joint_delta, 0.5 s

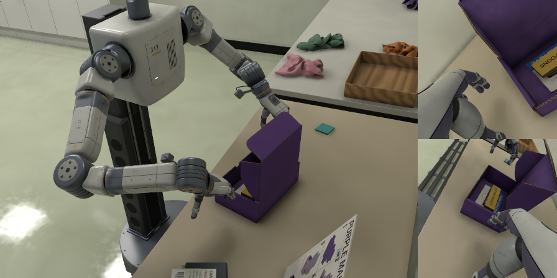R joints 36 54 -30 93 95 -90 -53, 474 -296 141, -18 -2 -98, 15 99 -4, 96, tips 15 -12 123, 21 106 124, 5 106 125, -13 107 122, -28 103 103. L joints 24 38 -40 128 20 -87 44, 473 146 117, 3 0 -100, -99 15 -3, 82, tips 15 2 124, 23 -95 125, 7 -95 125, -10 -41 66, -21 -40 59. Torso joints 720. Base. Camera 984 -989 964, -47 67 -57, 84 54 -7

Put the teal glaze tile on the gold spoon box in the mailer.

R500500500500500500500500t500500500i500501500m500499500r500500500l500501500 L457655615401669683382499t500499500i500500500m500500500r500500499l500500500 B500500500
